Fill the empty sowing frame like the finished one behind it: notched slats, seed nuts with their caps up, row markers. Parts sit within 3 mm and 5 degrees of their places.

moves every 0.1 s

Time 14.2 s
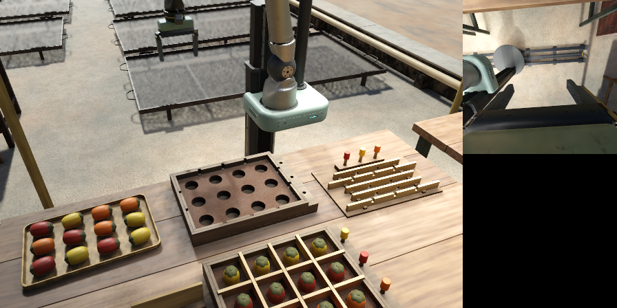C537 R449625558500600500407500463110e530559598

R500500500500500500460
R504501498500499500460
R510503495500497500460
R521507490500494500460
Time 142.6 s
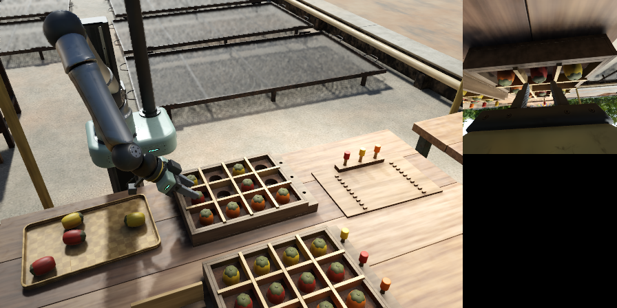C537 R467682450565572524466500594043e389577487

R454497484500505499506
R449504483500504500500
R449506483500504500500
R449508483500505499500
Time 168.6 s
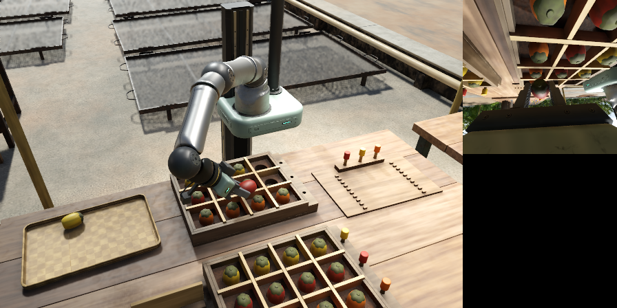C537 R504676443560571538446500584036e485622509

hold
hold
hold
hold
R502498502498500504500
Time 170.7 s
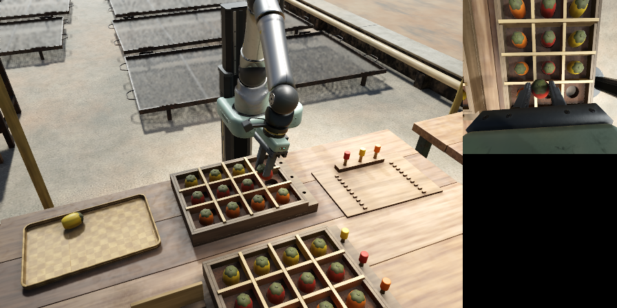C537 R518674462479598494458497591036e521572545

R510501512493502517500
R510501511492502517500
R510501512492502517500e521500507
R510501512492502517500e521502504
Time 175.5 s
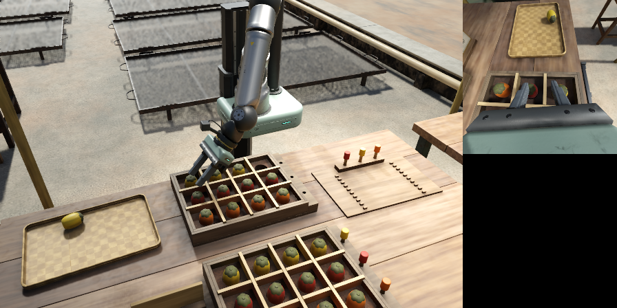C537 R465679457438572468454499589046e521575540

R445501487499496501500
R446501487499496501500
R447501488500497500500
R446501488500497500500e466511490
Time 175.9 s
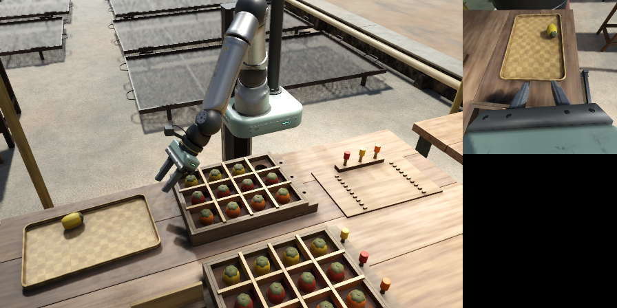C537 R444679452439571465450499586046e511579534

R446501487499496500500
R445501487499497500500
R446501488500497500500
R445501488500496500500
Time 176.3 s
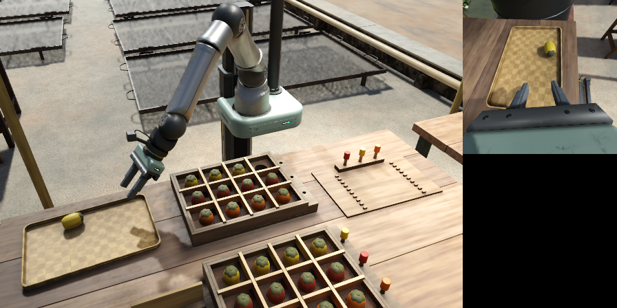C537 R417680445441571462445499583046e493585531

R445501487499496500500
R447503487499497501500
R449506488500497501500
R454510489500497500500e456529503
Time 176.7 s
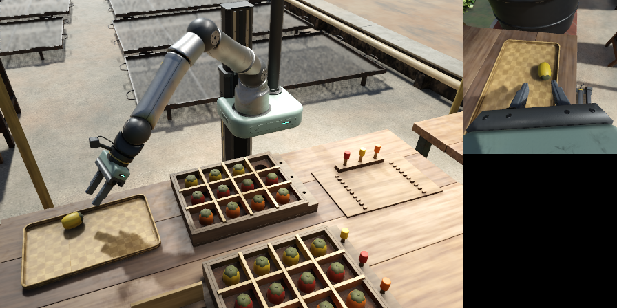C537 R394682439443571459441499581046e474596530

R468513493e469524502
R484513496499499500500
R496507497
hold
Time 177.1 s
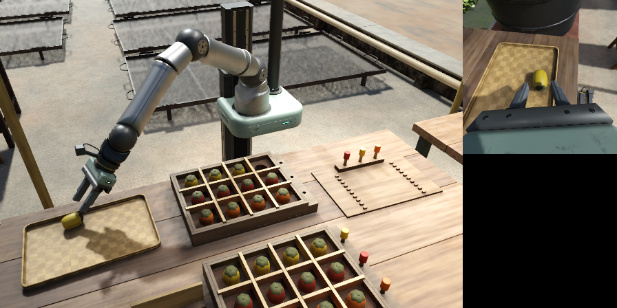C537 R387686438444571458440500580046e464603530

R501500499
hold
R500502500
R498506498
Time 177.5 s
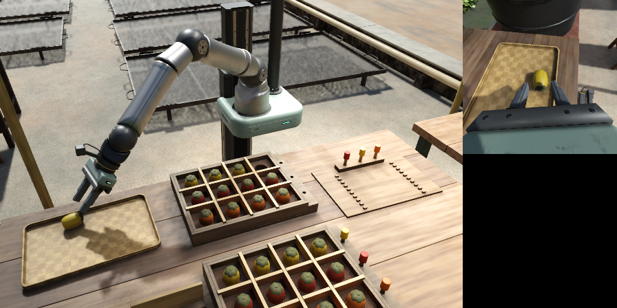C537 R387687438443571457440500580046e464604530

R496512496
R494520495
R493523495500501500500
R495521496
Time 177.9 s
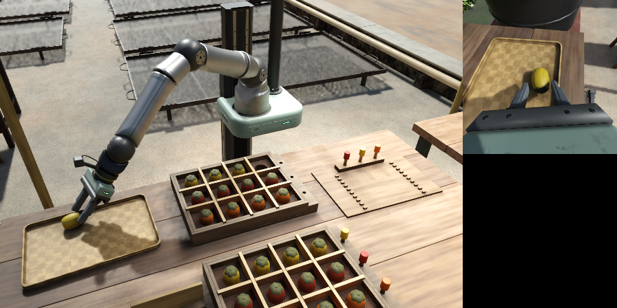C537 R385694436443571458440500580046e463610527

R497513497
R498506499
hold
hold
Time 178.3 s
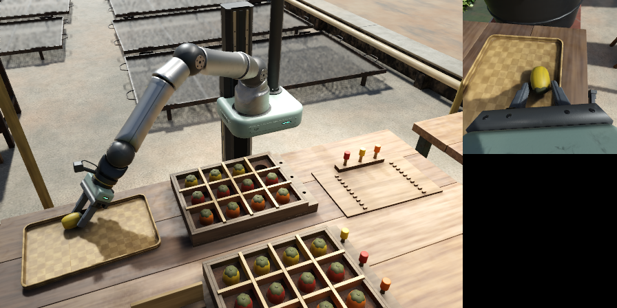C537 R384698435443571458441500580046e462613525

R501499500500500500485
R500500500
R500500500
hold
hold
R500500500500500500494
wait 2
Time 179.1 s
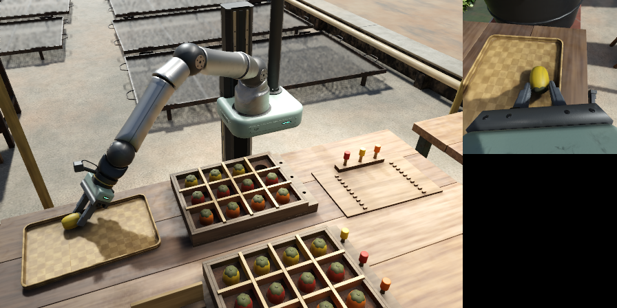C537 R384698435443571458441500580036e462613525

R500493500
R501484500501500499500
R503471501502501496500
R506461503504501492500
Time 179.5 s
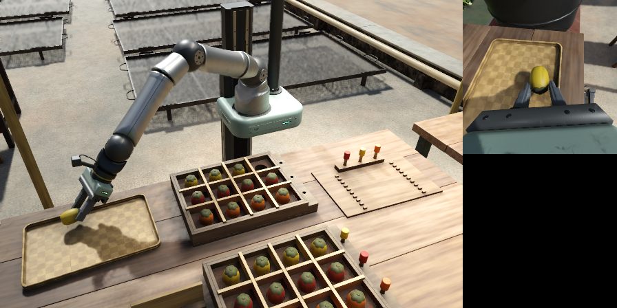C537 R385691435445573460441500581036e461610528

R517456507506501489500
R528460511507502487500
R539470515507502486500e503478516
R547481518508502485500e506477516
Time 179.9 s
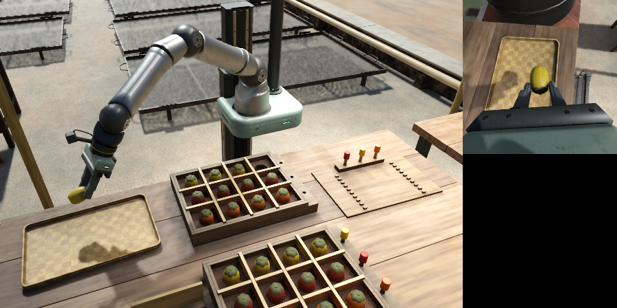C537 R396674440458585468443503582036e460601536

R551491520508502485500e508479513
R554497520508503485500e509481511
R554501522508503484500
R554501522508502484500
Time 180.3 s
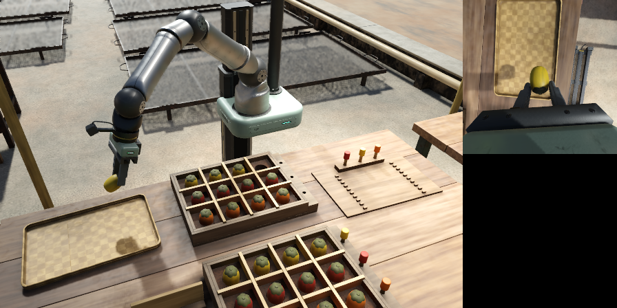C537 R419671449478595480447505585036e464592542

R554501522509502485500
R555501521509503485500
R555502521508503485500e505491508
R554502522508503485500e503492509
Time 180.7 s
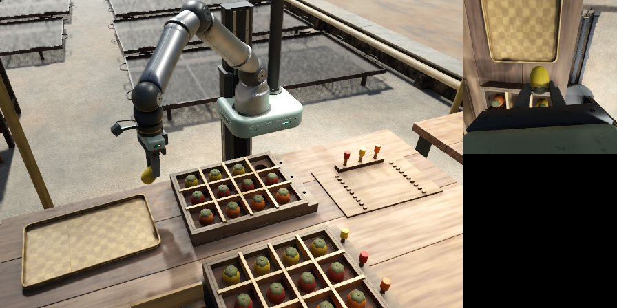C537 R442672459499600493451506587036e467586546

R554501522509503484500
R554501522509503484500
R554502522508502485500
R554501522508502485500e502495506
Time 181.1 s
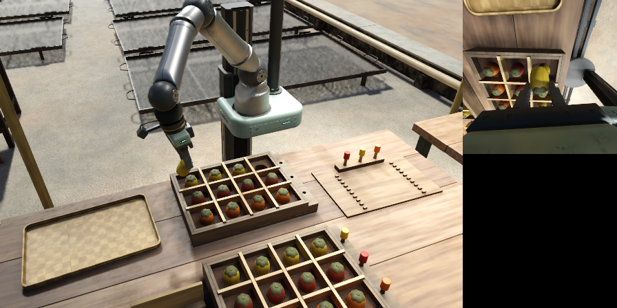C537 R466672469521598505455505589036e470583549

R555501521508503485500e500497505
R554502522509503485500
R554502522509503485500
R553501521508503485500
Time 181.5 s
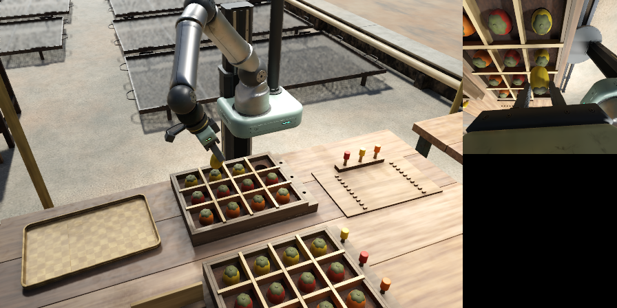C537 R489672478542589516459503591036e471581551

R554501521508503484500e497500502
R553503521508503485500e495503500
R549506520508502487500e496504498
R544508518506502489500e496505496
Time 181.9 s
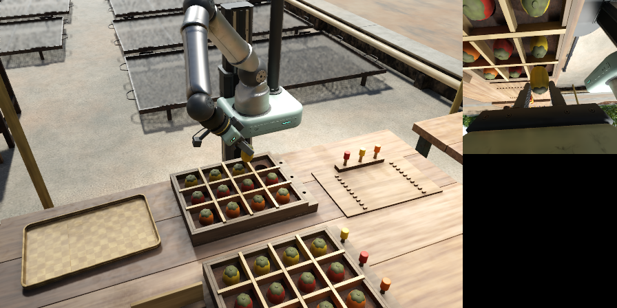C537 R509672487559578523463501593036e470581551

R530510512504502493500
R516510507502501497500
R507506502
hold
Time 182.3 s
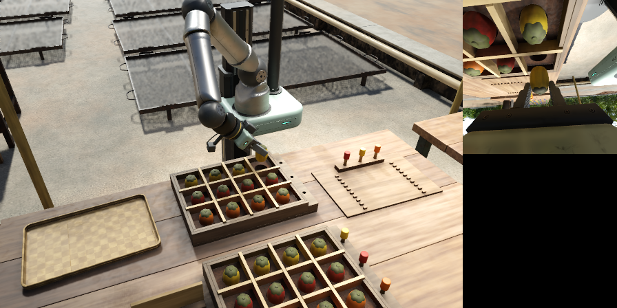C537 R521676491566571526464500593036e469583550

hold
hold
R499508501
R499517501
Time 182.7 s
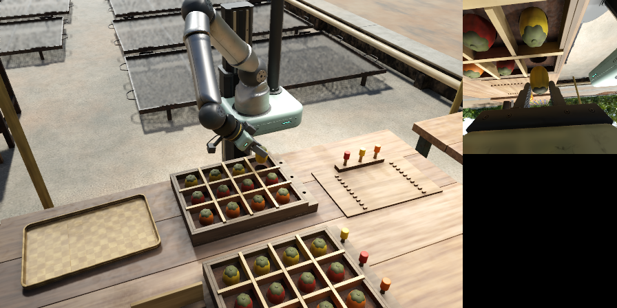C537 R521678492566571525464500593036e469583549

R500524501500500499500
R500528500
R500523500
R500515500
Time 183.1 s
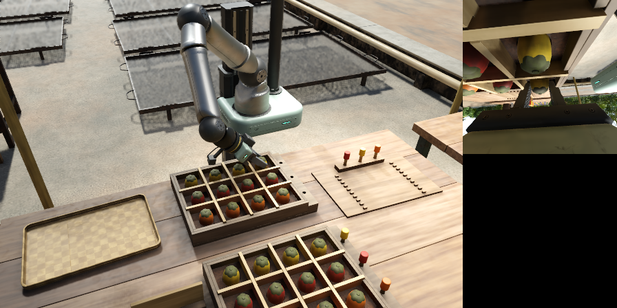C537 R521689492566570525464500593036e466589544

R500508500
R500504500500500500510
R500502500500500500507
hold
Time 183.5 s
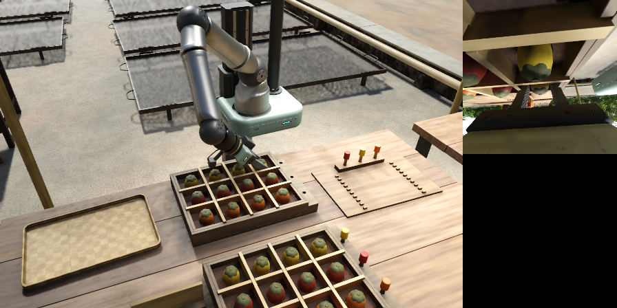C537 R521691492566571525464500593043e465590543

hold
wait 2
R500492500
R501484500500500502500
R507475501498500506500e516479514
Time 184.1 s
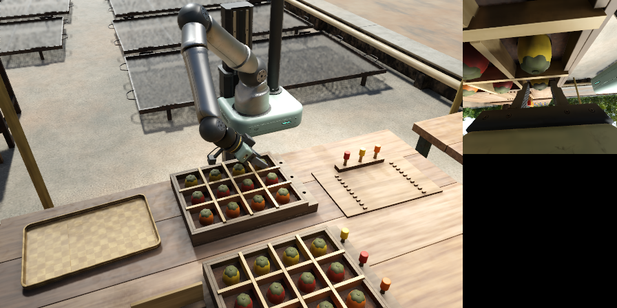C537 R521687492565571525464500593043e467587545

R516470501496500509500
R530476503496500512500
R543486503496500514493
R549493504495500514500
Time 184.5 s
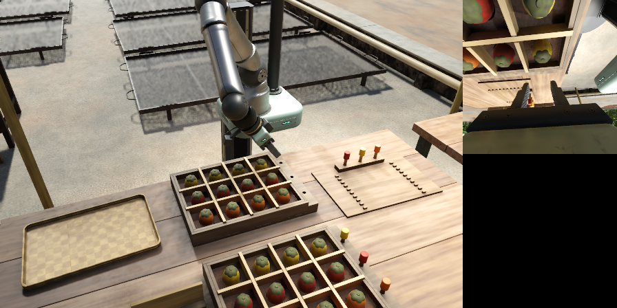C537 R530678493554581521464499593043e482575551

R550497505494500514500
R550499504495500514500
R550500503495500514500e538492499
R550500504495500514500e536495497
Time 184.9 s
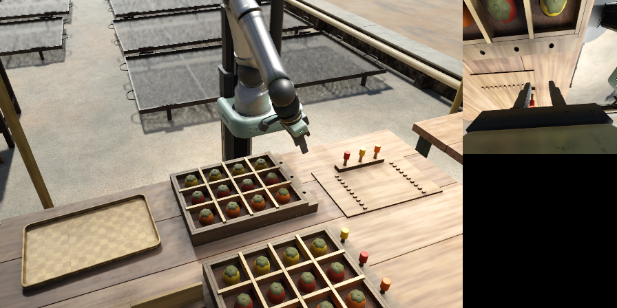C537 R552677495535592514464499593036e501569552

R550499504494500514500
R550500504494500514500
R549501504495500513500
R547502503495500513500
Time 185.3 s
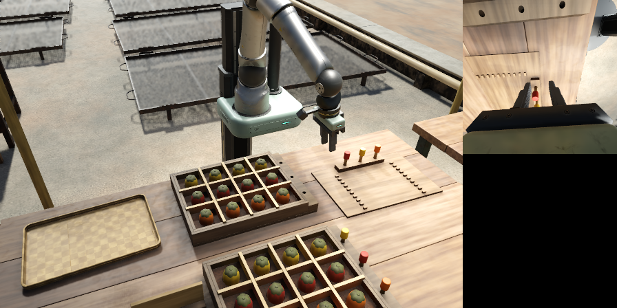C537 R577677497513599505464500593036e518569550

R543503503496500512500
R531505503497500508500
R518506502
R508504501499500501500
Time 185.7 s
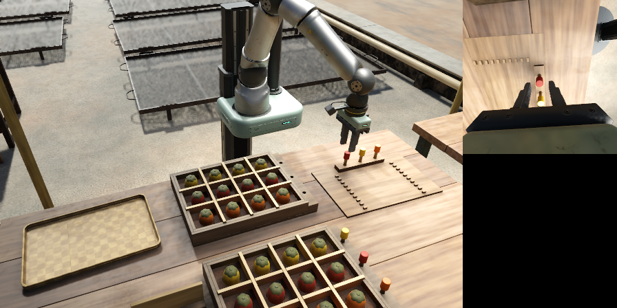C537 R591679499500600500464500593036e530572546

hold
hold
hold
hold
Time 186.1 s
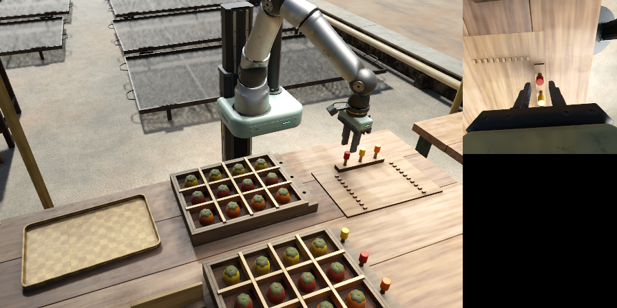C537 R591679499500600500464500593036e531573546

R500505500
R500511500e499504492
R500517500
R499520500
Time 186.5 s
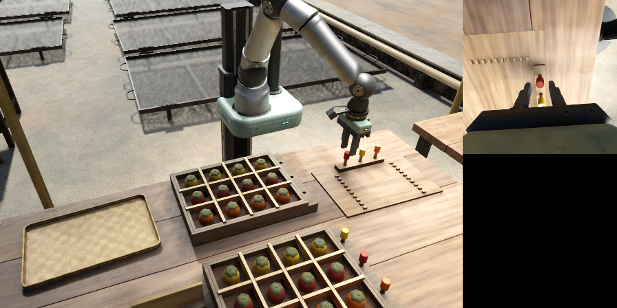C537 R591683498500600500464500593036e531574543

R500517501
R500512500
R500506500
hold
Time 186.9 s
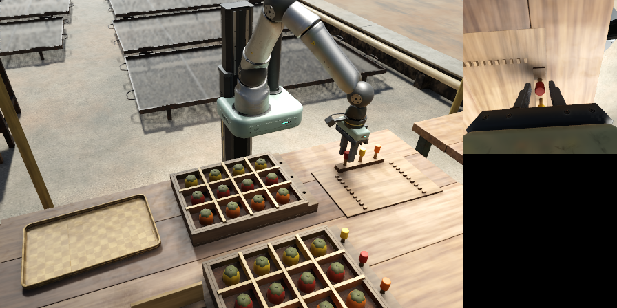C537 R591689499500600500464500593036e532576541

hold
R500500500500500500476
hold
hold
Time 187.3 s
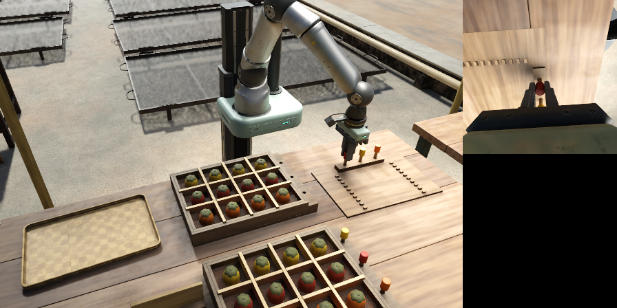C537 R591689499500600500464500593018e532576541

hold
R500500500500500500493
R500500500500500500504
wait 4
R500493500
R499486499
R491477496
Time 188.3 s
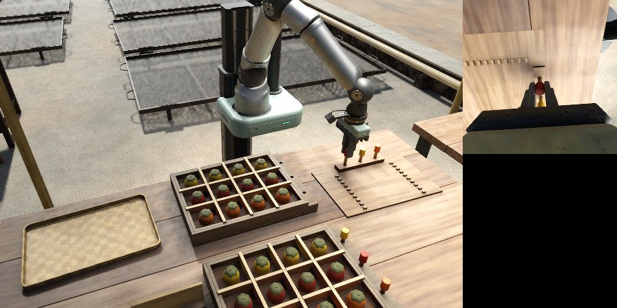C537 R591685498500600500464500593018e531575542

R481473492
R467478488
R458487484
R453493482e477495505
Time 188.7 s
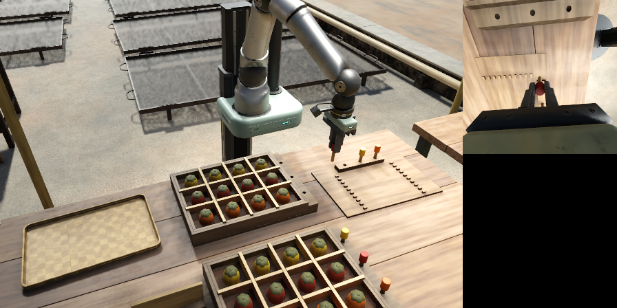C537 R576676492500600500464500593018e524570548

R453496482
R453498481
R453499481
R455499482
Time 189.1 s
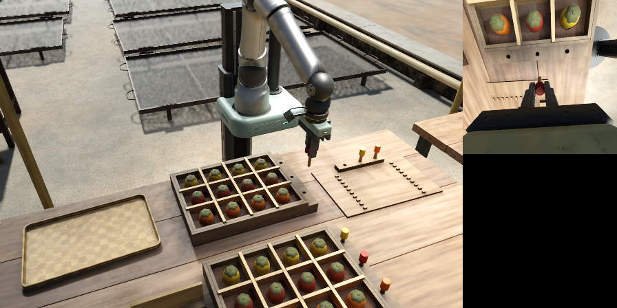C537 R555676484500600500464500593018e515569549

R460498484
R471498489
R482499493
R492500497
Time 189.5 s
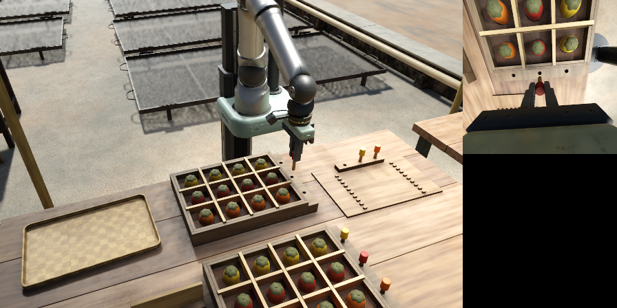C537 R544675479500600500464500593018e511569549

hold
hold
hold
R500506500e496503495
R500513500
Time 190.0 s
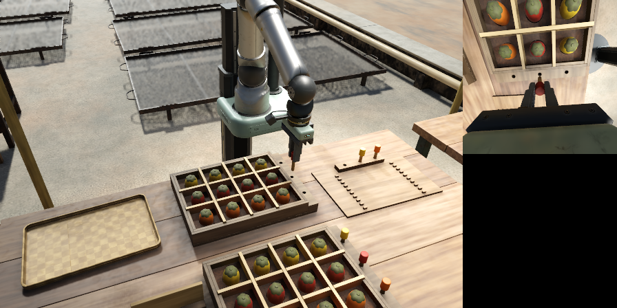C537 R544676479500600500464500593018e510570548

R500517500
R501518500
R501517500
R500515500
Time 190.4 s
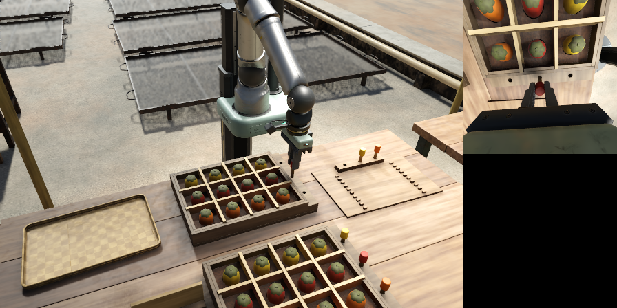C537 R544684479500600500464500593018e510572544

R500513500
R500511500
R500507500
R500503500500500500518
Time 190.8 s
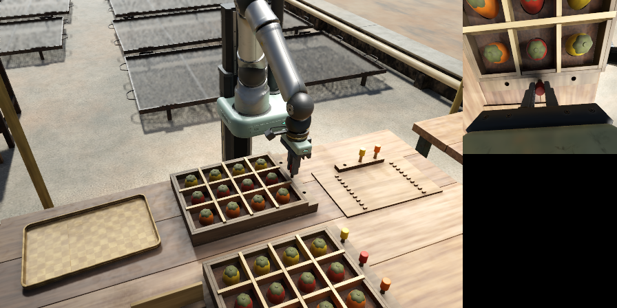C537 R544688479500600500464500593018e510574542

hold
hold
R500500500
hold
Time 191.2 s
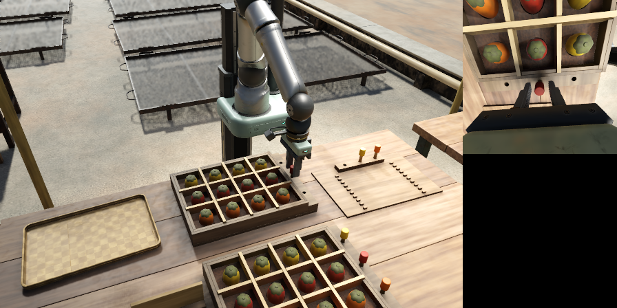C537 R544688479500600500464500593036e510574541

hold
hold
R500492500
R502483501
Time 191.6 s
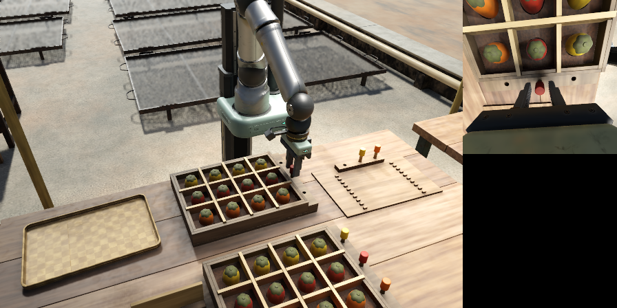C537 R544687479500600500464500593036e510573542

R509472504
R519466507
R534472513
R545483517e514497507
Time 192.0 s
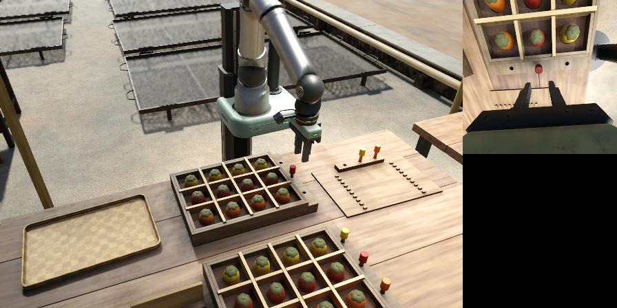C537 R552675483500600500464500593036e514569549

R551492519e515500501
R552497519
R552500519
R552500519
